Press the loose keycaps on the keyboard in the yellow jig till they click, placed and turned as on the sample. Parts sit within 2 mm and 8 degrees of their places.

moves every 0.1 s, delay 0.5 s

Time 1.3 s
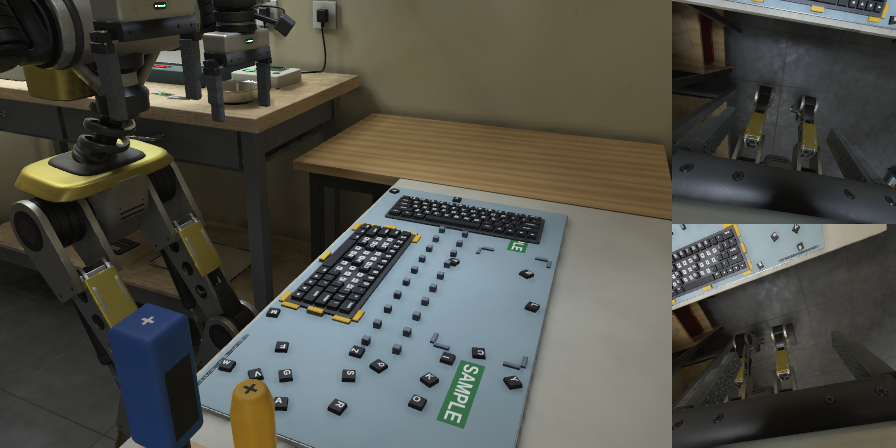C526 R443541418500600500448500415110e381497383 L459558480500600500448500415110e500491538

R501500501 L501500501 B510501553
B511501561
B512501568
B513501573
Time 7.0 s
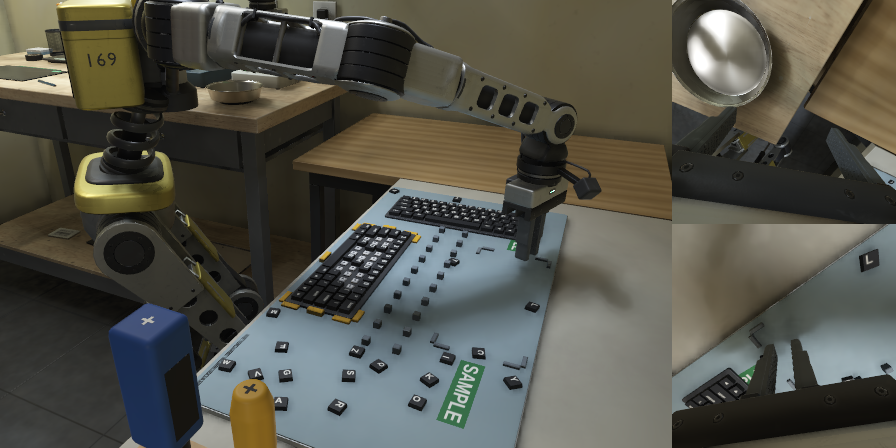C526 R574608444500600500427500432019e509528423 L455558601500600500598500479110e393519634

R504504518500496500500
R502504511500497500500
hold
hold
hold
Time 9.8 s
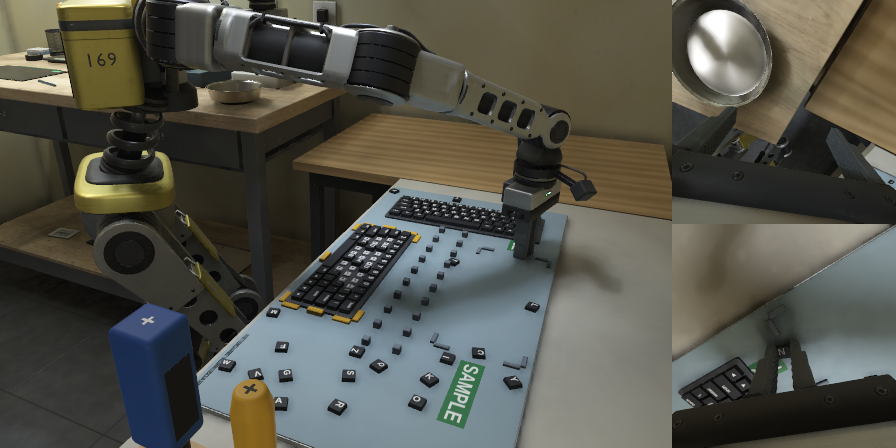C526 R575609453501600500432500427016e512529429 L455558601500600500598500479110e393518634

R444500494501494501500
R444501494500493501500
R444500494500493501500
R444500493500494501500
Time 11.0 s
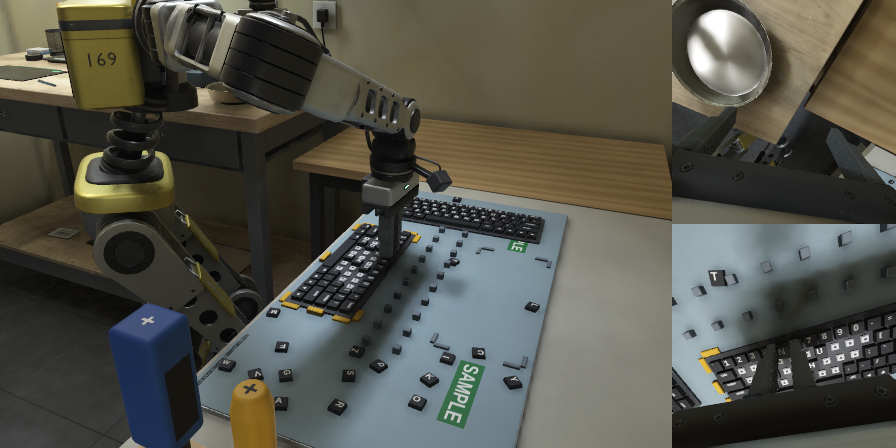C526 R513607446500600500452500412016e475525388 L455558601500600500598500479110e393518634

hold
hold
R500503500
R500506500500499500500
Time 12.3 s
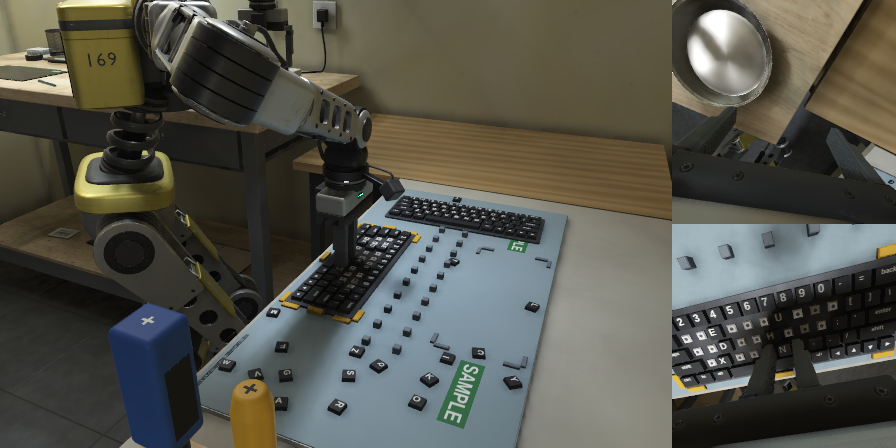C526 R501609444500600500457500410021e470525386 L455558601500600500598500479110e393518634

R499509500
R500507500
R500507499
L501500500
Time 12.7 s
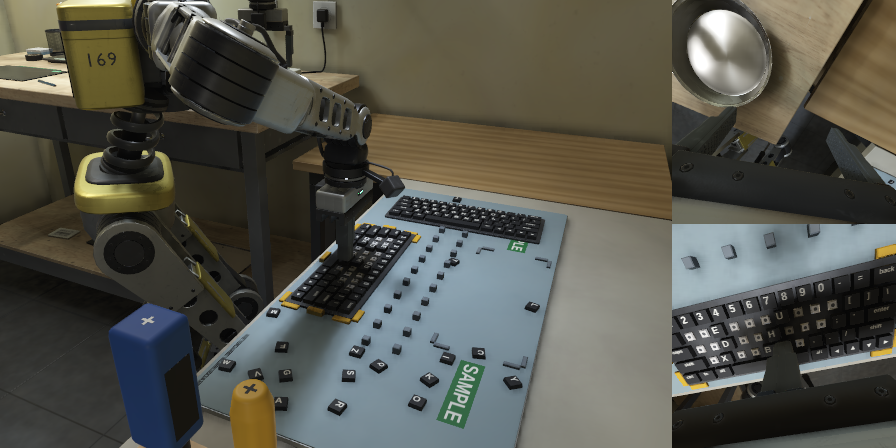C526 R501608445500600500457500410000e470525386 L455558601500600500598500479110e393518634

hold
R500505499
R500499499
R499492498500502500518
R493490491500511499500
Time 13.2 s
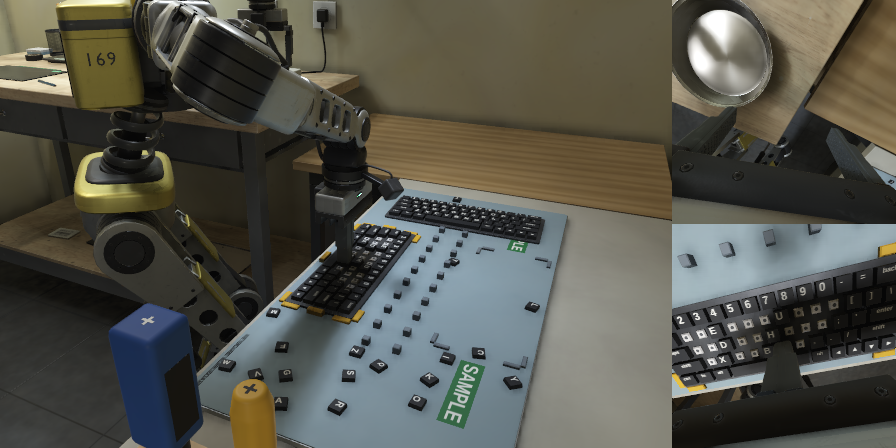C526 R500609445500600500457500410000e470525386 L455558601500600500598500479110e393518634

R486493481500522500500
R480497471500533500500e452501489
R476499465500540500500e440503490
R474500462500543500500e436501495
R474501461500543500500e437498501
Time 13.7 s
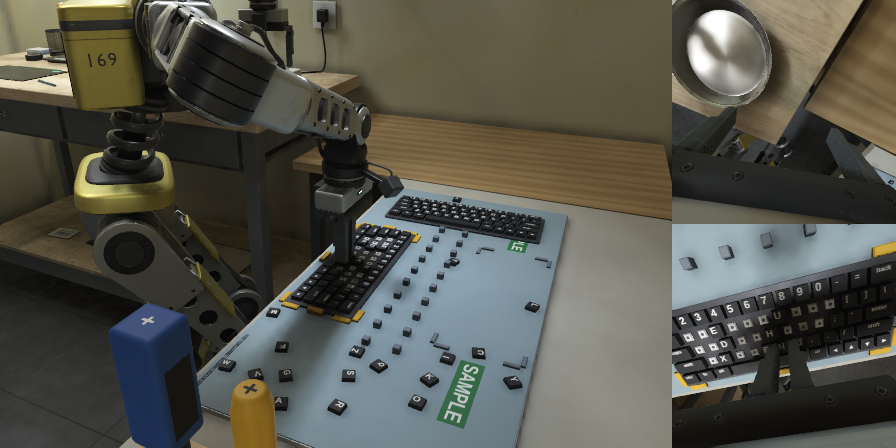C526 R498607442500600500447500415018e466525385 L455558601500600500598500479110e393519634

R473500463500543500500e437499507
R471500465500542500500e442497512
R475503472500535501500e456497512
R481506480499526501500e474494508
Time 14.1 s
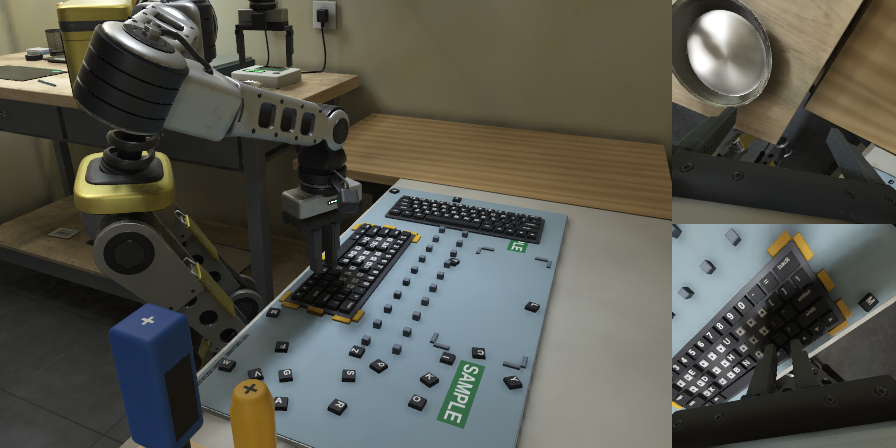C526 R489606429500600500412500453018e442525381 L455558601500600500598500479110e393519634

R490505490499514500500
hold
hold
hold
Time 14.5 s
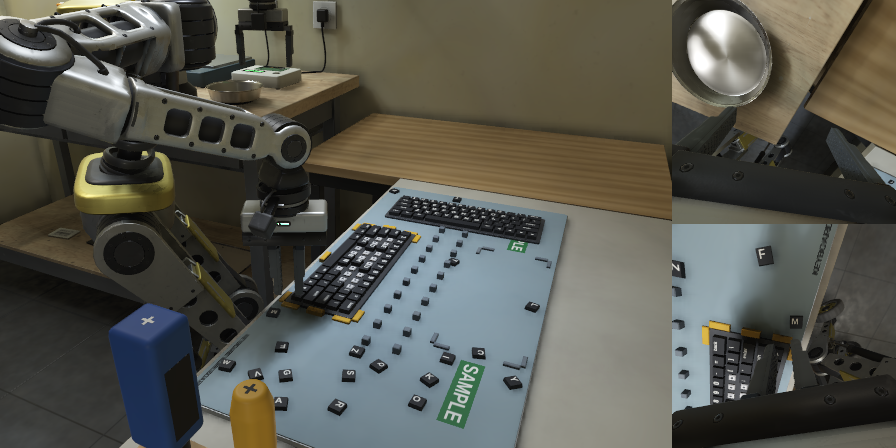C526 R477607413500600501401500517018e417524385 L455558601500600500598500479110e393519634

R500505499
R500509498
R501509499
R501508500
hold
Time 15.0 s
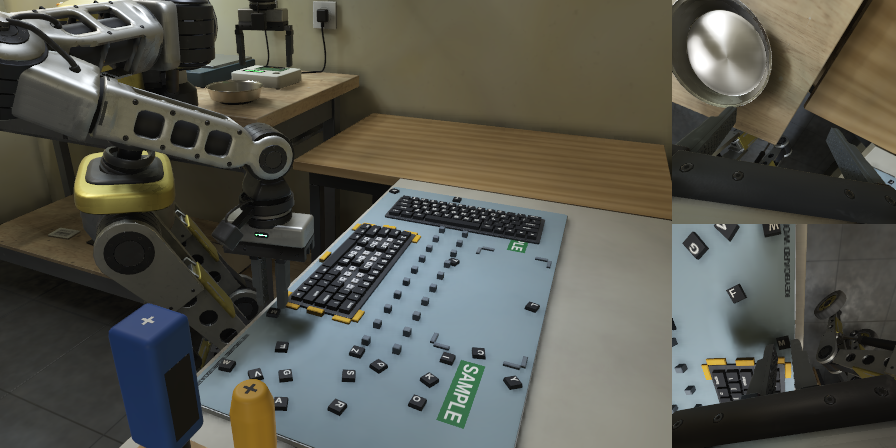C526 R475608412500600500403500525018e414523386 L455558601500600500598500479110e393519634

hold
hold
R500500500500500500497
hold
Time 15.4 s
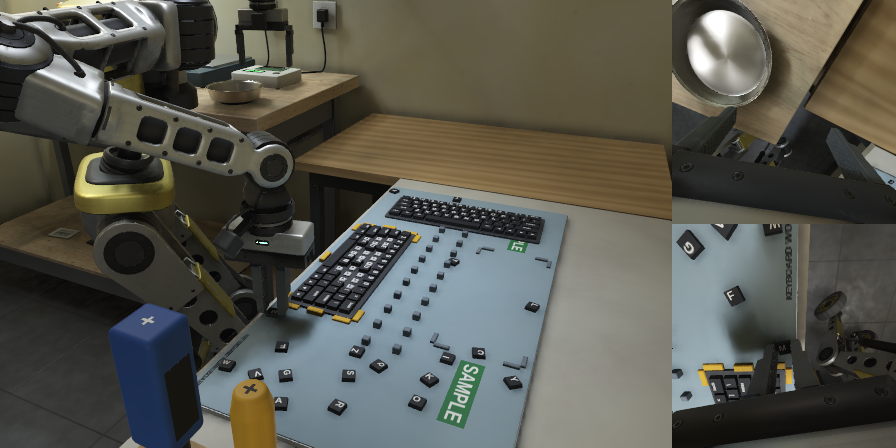C526 R475611411500600500403500524018e416523386 L455558601500600500598500479110e393519634

hold
hold
hold
hold
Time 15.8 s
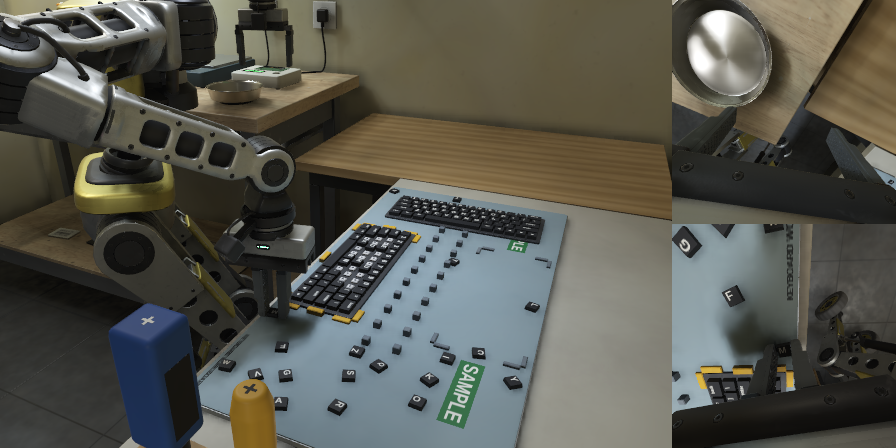C526 R475612411500600500403500524016e416524386 L455558601500600500598500479110e393519634

R500491500
R501484502500498500500
R506486508500489500500e505498498
R514493515500478500500e520502493
R522498522500467500500e538502489
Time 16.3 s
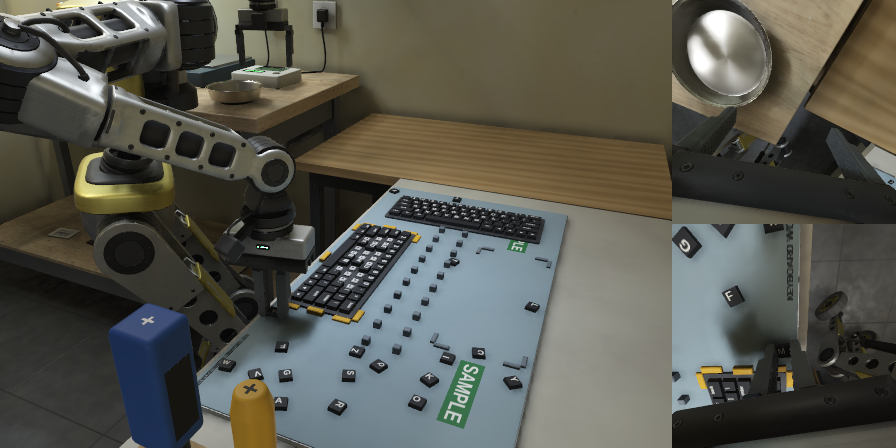C526 R475612411500600500403500525016e416524386 L455558601500600500598500479110e393519634

R526499528500460500500e550502489
R526500532500458500500e555503492
R524500534500457500500e556502496
R523500534500457500500e555503501
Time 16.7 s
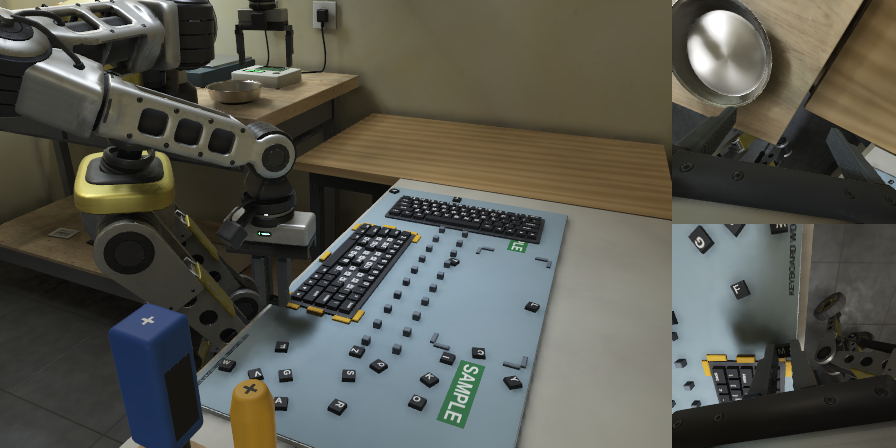C526 R477607413500600500401500513016e419523385 L455558601500600500598500479110e393518634

R523500533501458500500e553504506
R520503527501465500500
R515505520500474500500
R508504510500486500500
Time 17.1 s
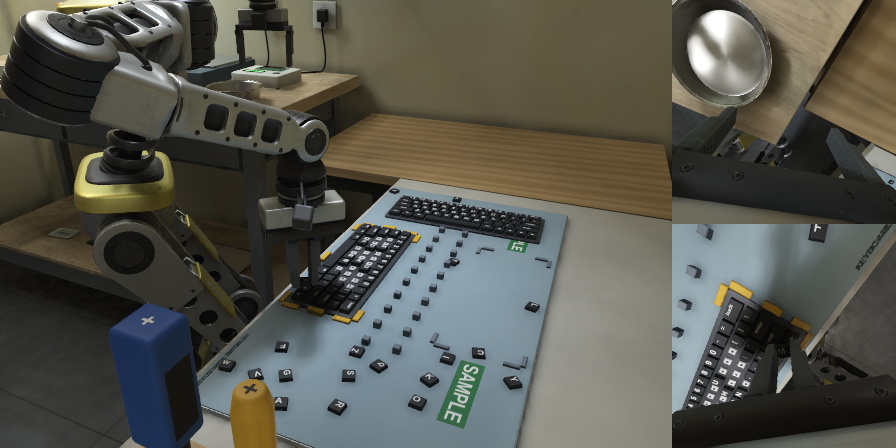C526 R488607426500600500411500455016e442523381 L455558601500600500598500479110e393519634

R502501503
hold
hold
R500503500500501500500
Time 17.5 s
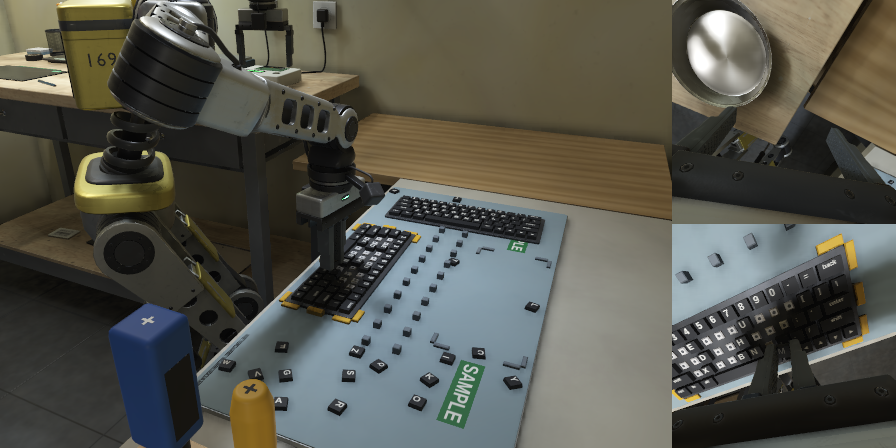C526 R497607439500600500450500414016e462525384 L455558601500600500598500479110e393518634

R500504499500501500505
R500503499500501500500
hold
hold
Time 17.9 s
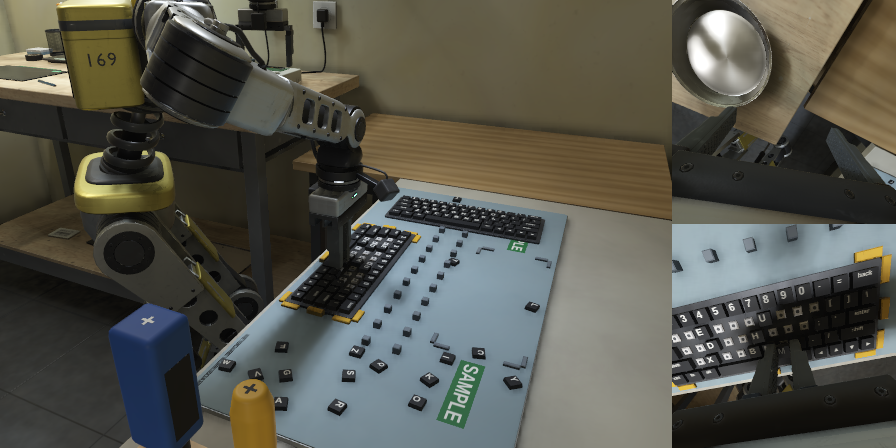C526 R498608440500600500457500410016e464525384 L455558601500600500598500479110e393518634

hold
R500498500
R500497500500500500479
R500497500
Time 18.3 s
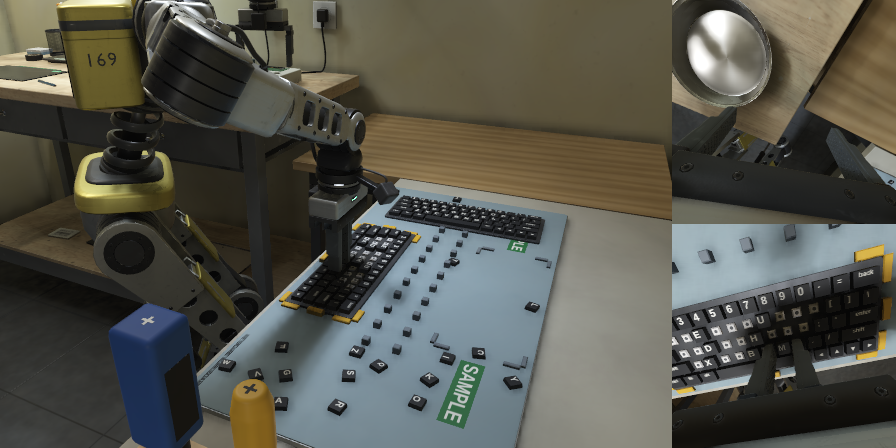C526 R498609440500600500456500410021e464525384 L455558601500600500598500479110e393519634

hold
hold
R500501500
R500506500
R499510500
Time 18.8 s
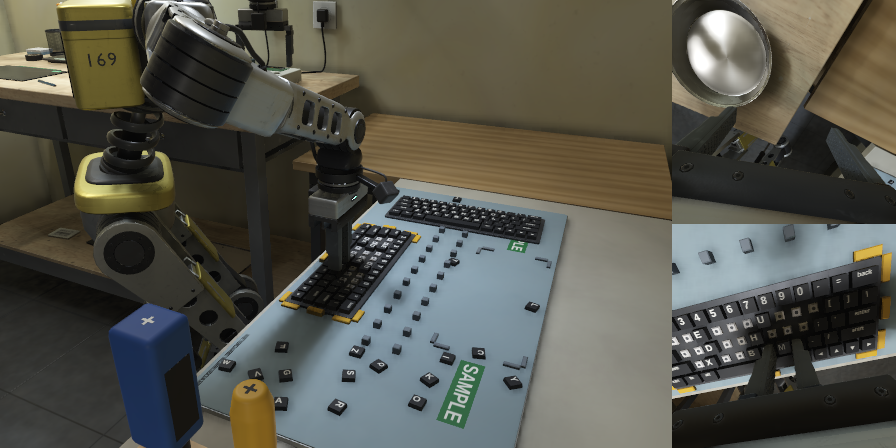C526 R498608440500600500456500410000e464525384 L455558601500600500598500479110e393519634

R500507500
hold
hold
R500498500
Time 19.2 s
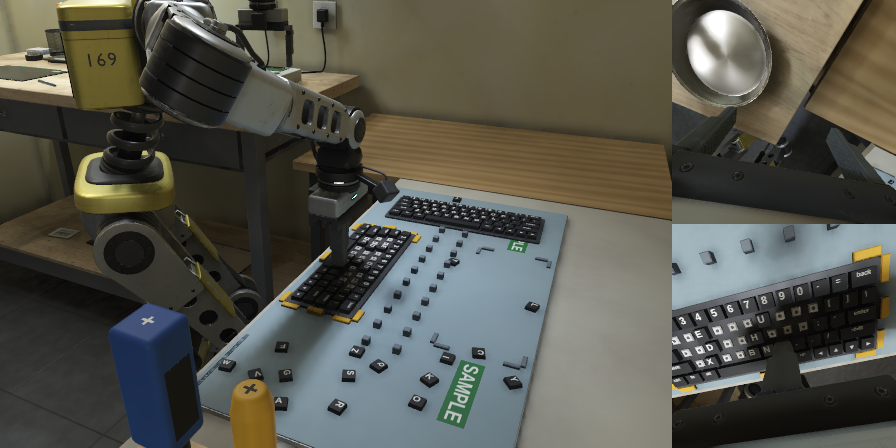C526 R498609440500600500456500410000e464525384 L455558601500600500598500479110e393519634

R501492500500502500518
R510490502500512500500
R521493503500524500500
R532497504500535500500
R538499505500543500500
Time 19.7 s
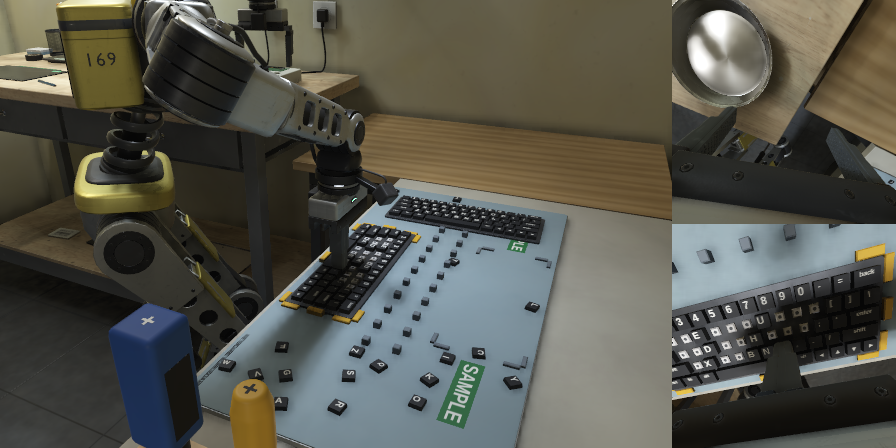C526 R498609440500600500456500410000e464525384 L455558601500600500598500479110e393519634

R541500506500547500500
R541500506500547500500
R541500506500547499500e528498515
R541500506500547499500e528497518
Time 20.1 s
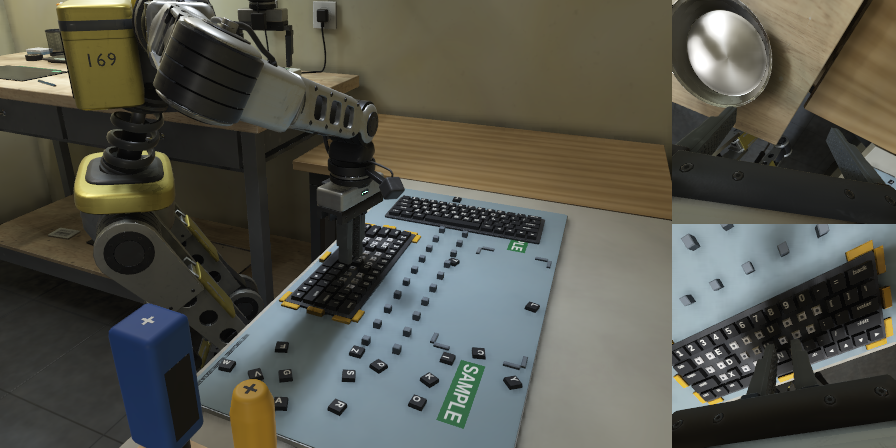C526 R509606442500600500423500436018e469525386 L455558601500600500598500479110e393519634

R542500506500547499500
R540501506500546500500
R533503505500538500500
R524505503500528499500
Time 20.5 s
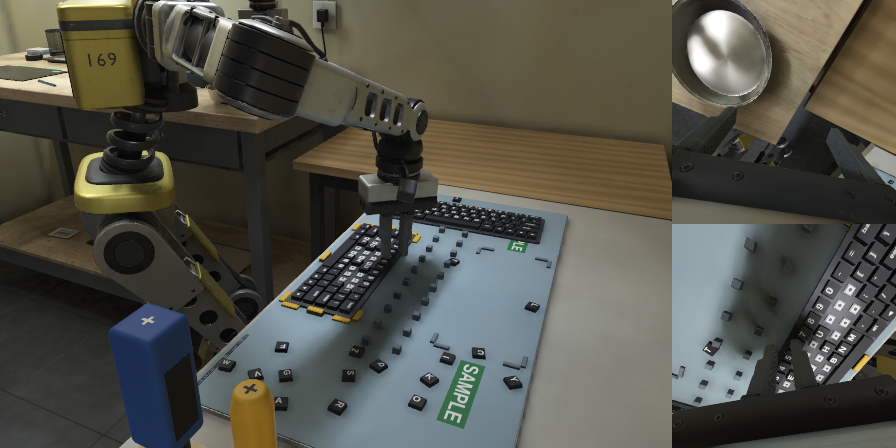C526 R524606444499600500400499493018e482525392 L455558601500600500598500479110e393518634

R513504501500515499500
hold
hold
hold
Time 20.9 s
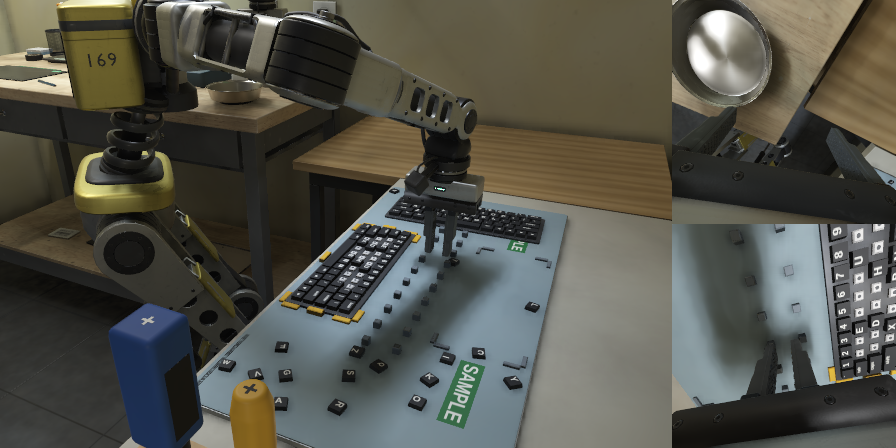C526 R541607446499600500417499556018e493525400 L455558601500600500598500479110e393519634

R500500500500500500500
R500501500
R500505500
R500509500
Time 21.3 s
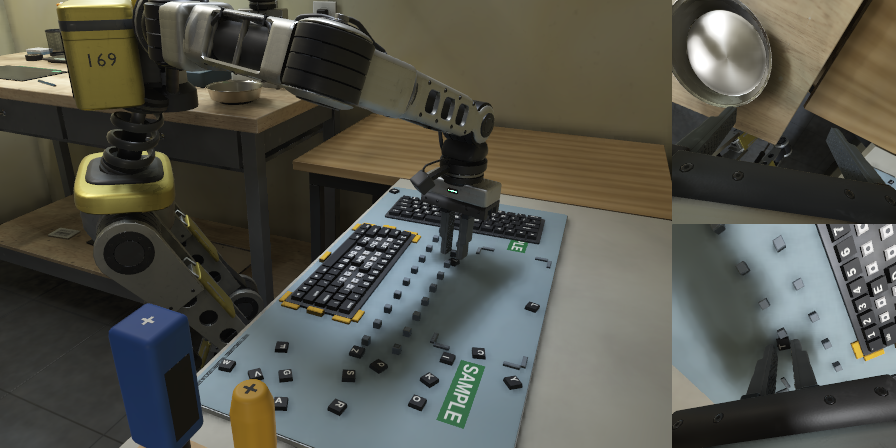C526 R545608446500600500425500567018e495526402 L455558601500600500598500479110e393519634

R500510500
R500508500
R500505500
hold
hold
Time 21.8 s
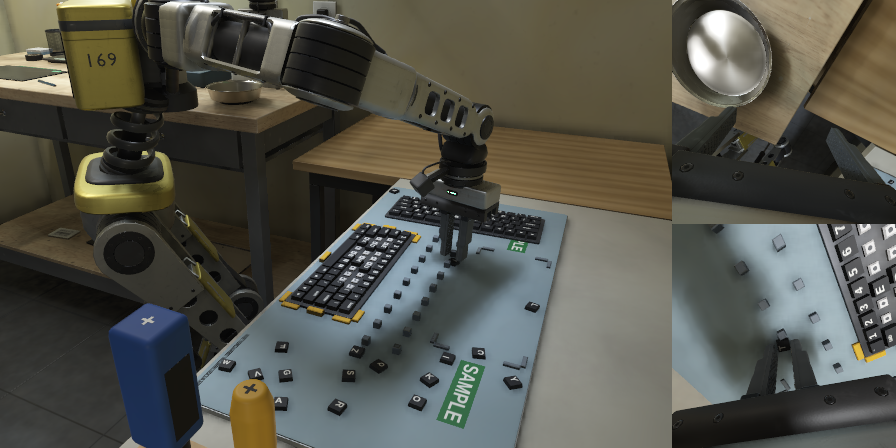C526 R545610446500600500425500567018e495526403 L455558601500600500598500479110e393519634

R500500500500500500497
hold
hold
hold
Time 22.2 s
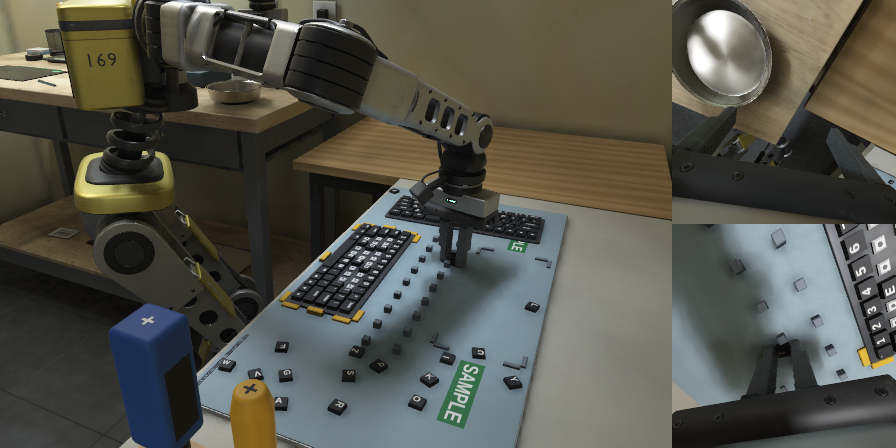C526 R545612446500600500425500567018e496527403 L455558601500600500598500479110e393519634

R500492500
R498484500
R489485500500497500500
R477493501500494500500
R465498501500491500500
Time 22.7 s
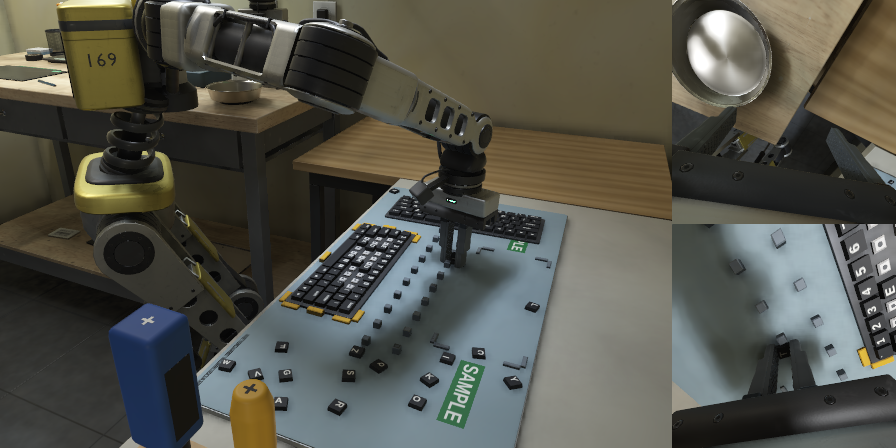C526 R545612446500600500425500567016e496527403 L455558601500600500598500479110e393519634

R457499501500489500500
R453500502500489500500
R454501502500489500500
R462503501500490501500
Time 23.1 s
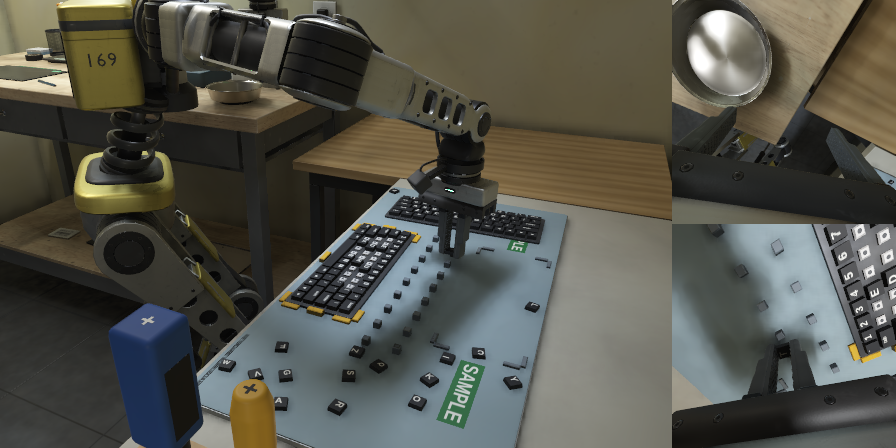C526 R541607446500600500423500564016e492525399 L455558601500600500598500479110e393519634

R472505501500493501500
R485504501
hold
hold
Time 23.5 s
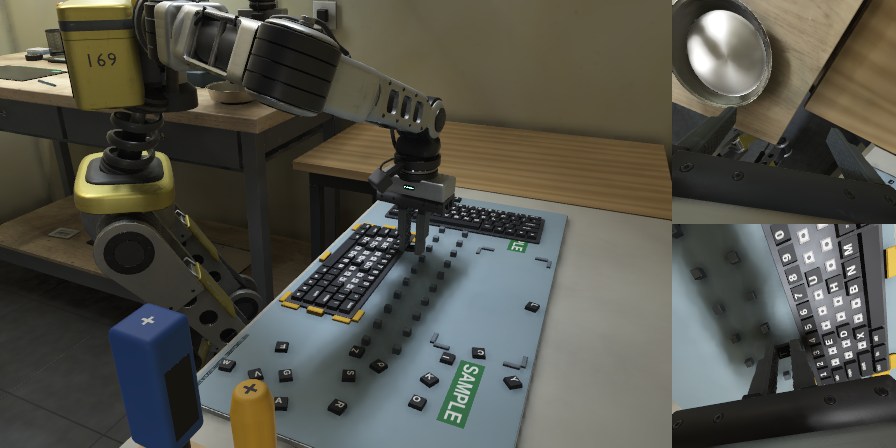C526 R520607448501600500413501549016e482525392 L455558601500600500598500479110e393519634

hold
R500503501500499500500
R500505501500499500505
R500504500
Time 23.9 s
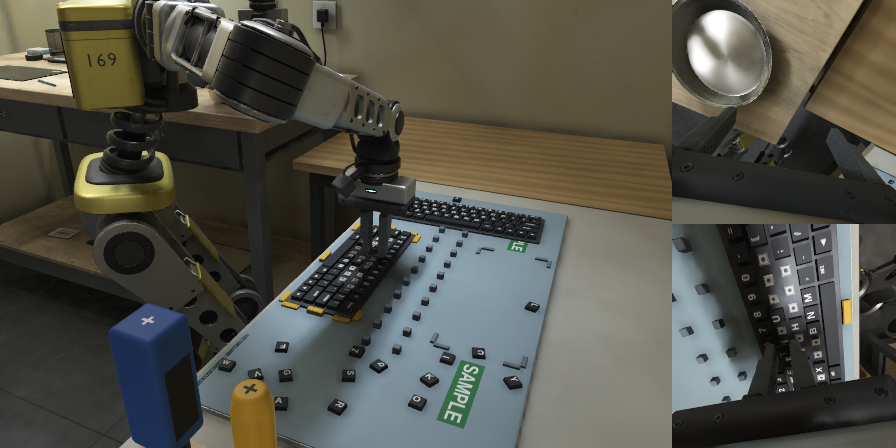C526 R513608448500600500410500544016e479526390 L455558601500600500598500479110e393519634

hold
hold
hold
R500499499
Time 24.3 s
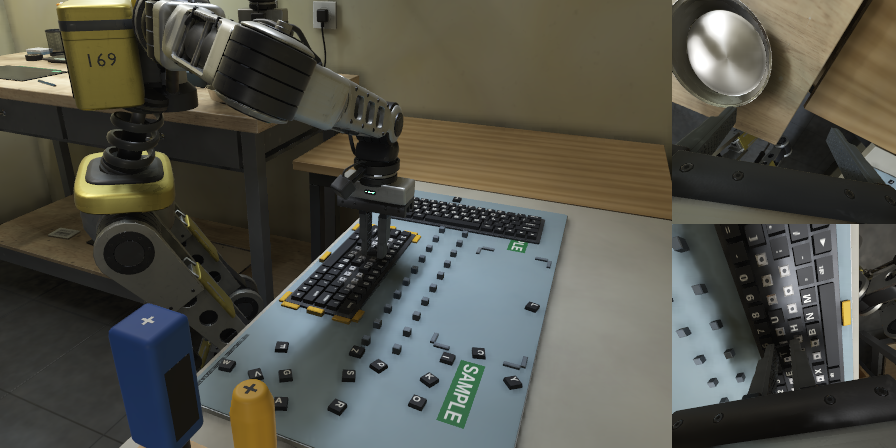C526 R513609448500600500410500543021e479526391 L455558601500600500598500479110e393519634

R500497499500500500479
hold
hold
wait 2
R500505500
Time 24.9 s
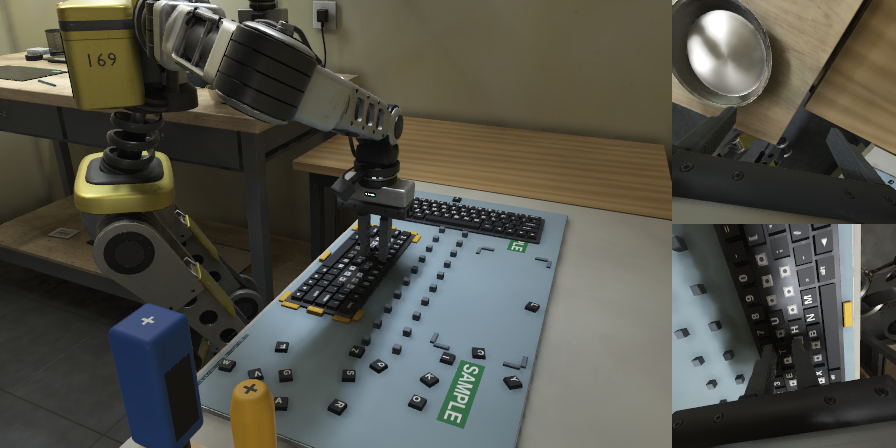C526 R513609448500600500410500543016e479526390 L455558601500600500598500479110e393519634

R500510500
hold
R500508500
hold
hold
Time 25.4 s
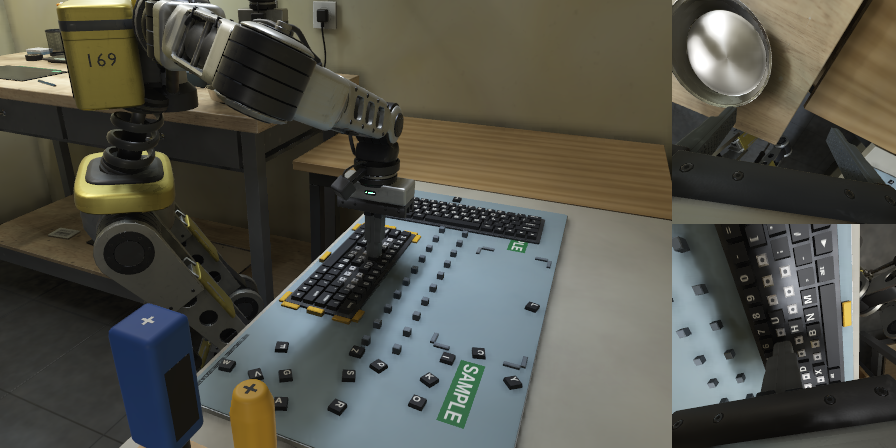C526 R513609448500600500410500543000e479526390 L455558601500600500598500479110e393519634

R500500500
R499493498500500501518
R493490487500498500500
R485493475500495500500
R478498462500493500500
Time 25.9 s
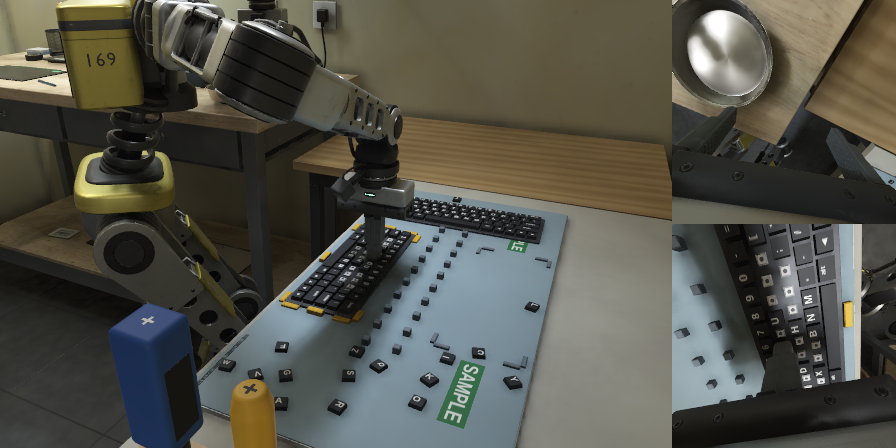C526 R513610448500600500410500543000e479526391 L455558601500600500598500479110e393519634

R473500454500491500500e439497481 Le500499500
R470500450500490500500
R471500451501490500500
R471500450500490500500
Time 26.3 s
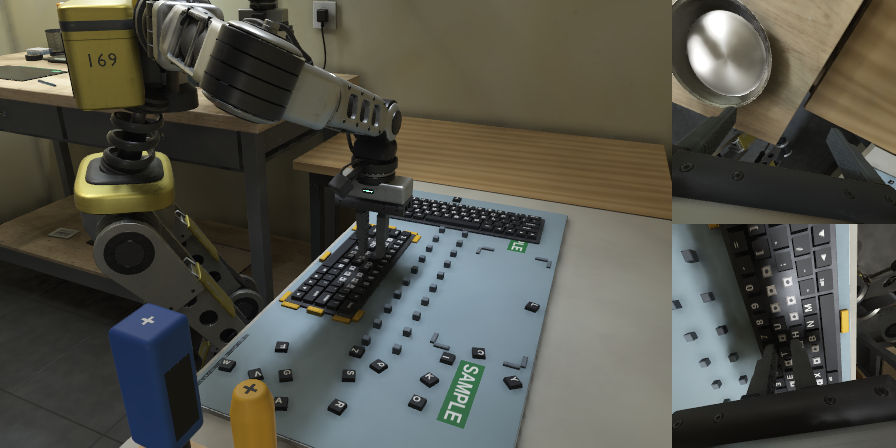C526 R509607442500600500408500540018e472525387 L455558601500600500598500479110e393519634

R471500450499491500500e445491504
R471500450499491501500e450491507
R472501452500490501500e457489509
R477504460500492500500e470490508
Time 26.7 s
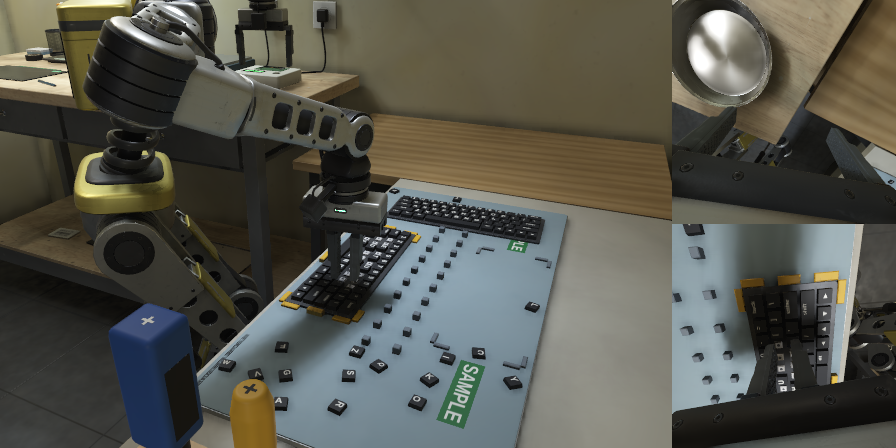C526 R495607419500600501403500525018e444523381 L455558601500600500598500479110e393518634

R483506470500494500500e481495506
R491504484
R497501495
hold
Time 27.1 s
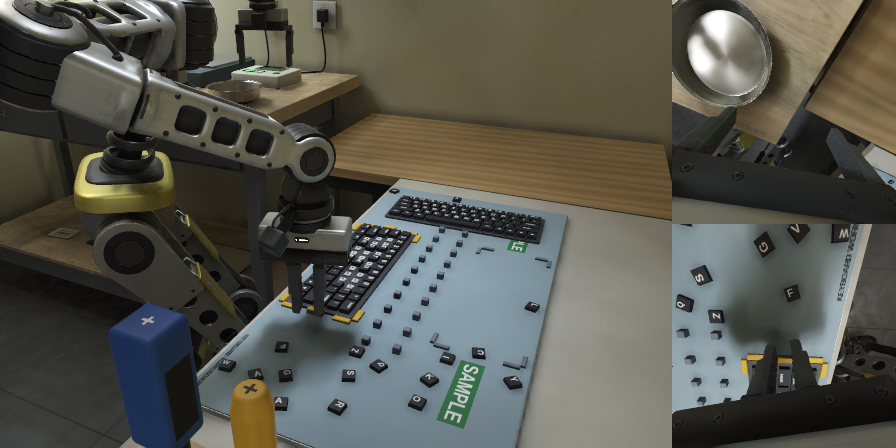C526 R483607398500600500401500511018e422519384 L455558601500600500598500479110e393518634

hold
R499505500
R499509500
R500510500
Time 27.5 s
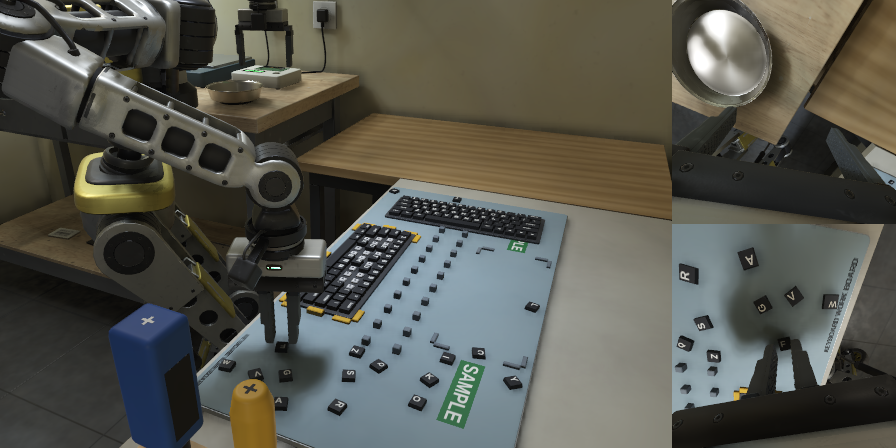C526 R479608392500600500400500508018e417517386 L455558601500600500598500479110e393518634

R500508501
hold
R500501500
R500501500500499500497
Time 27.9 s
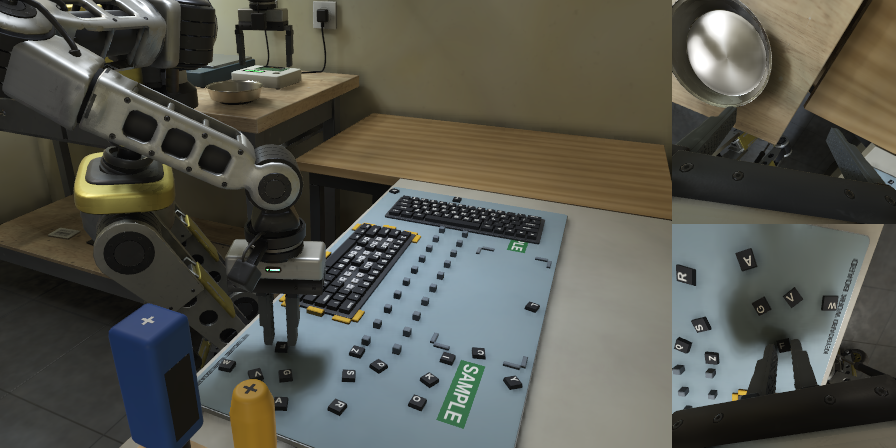C526 R479610392500600500400500508018e418518385 L455558601500600500598500479110e393518634

hold
R500501500500500500500
hold
hold
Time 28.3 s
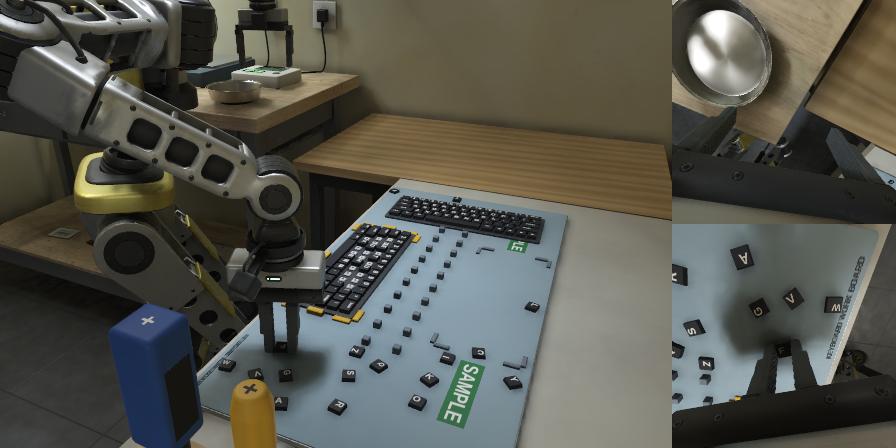C526 R479612392500600500400500508018e419518385 L455558601500600500598500479110e393518634

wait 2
R500492500
R501484502500499500500
R507486514500492500500e501500500
R514493528500484500500
R521497541500477500500
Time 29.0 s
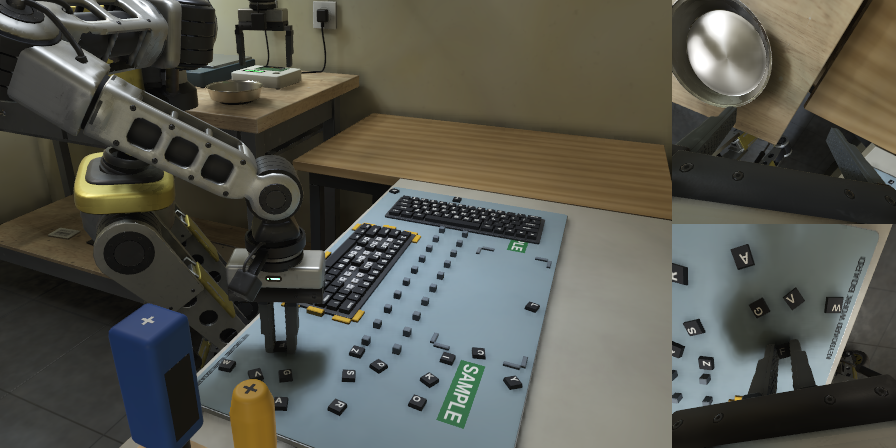C526 R479612392500600500400500507016e419518385 L455558601500600500598500479110e393518634

R525499550500473500500
R526500554500470500500
R527500554500469500500
R527500554500470500500
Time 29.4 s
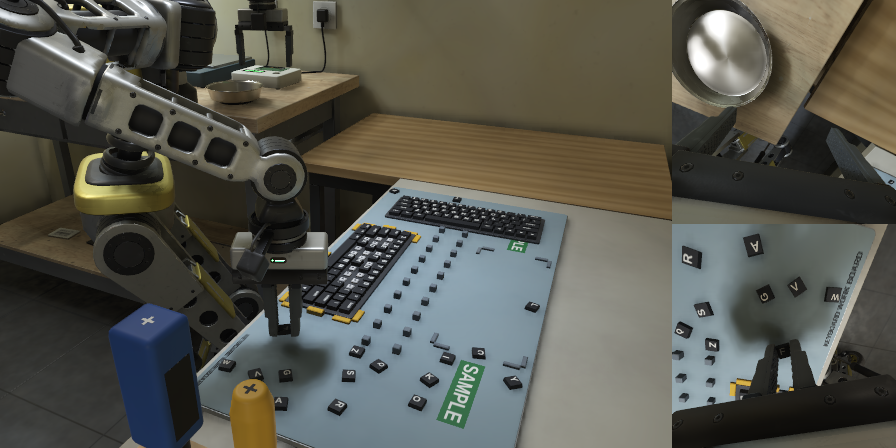C526 R483607400500600500400500491016e420518384 L455558601500600500598500479110e393519634

R527500555500470500500
R526500555500470500500
R526501552501471500500e564510521
R522503544501476500500e553506522
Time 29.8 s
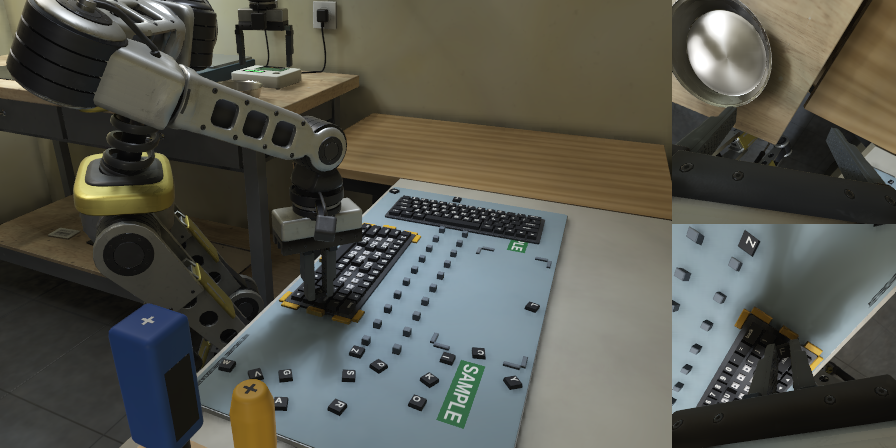C526 R494607421500600500412500453016e442520381 L455558601500600500598500479110e393519634

R516505533500482500500e540503520
R508504517500490500500
R503501505
R500500500
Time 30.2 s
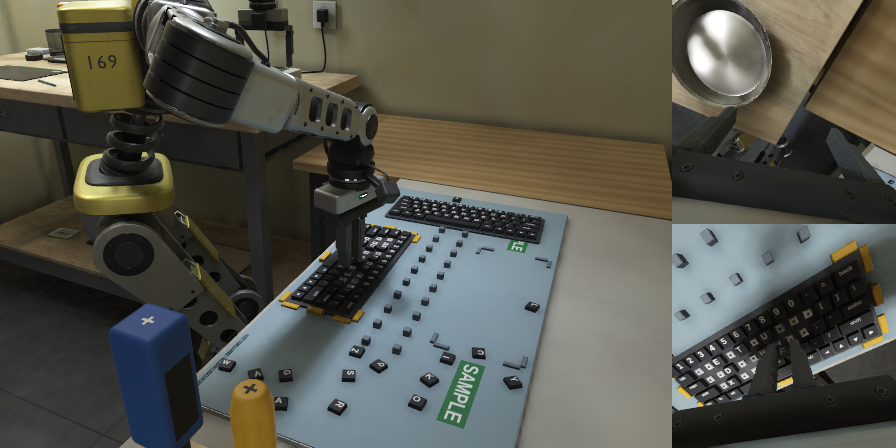C526 R505607444500600500441500419016e471525387 L455558601500600500598500479110e393519634

hold
hold
R500502500
R501504500500500500505
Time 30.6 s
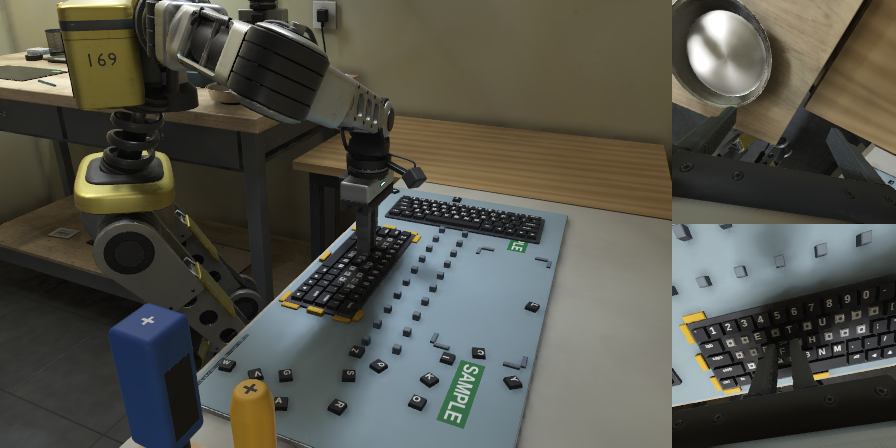C526 R510608453500600499456499410016e482526392 L455558601500600500598500479110e393518634

hold
hold
hold
hold
R500498501
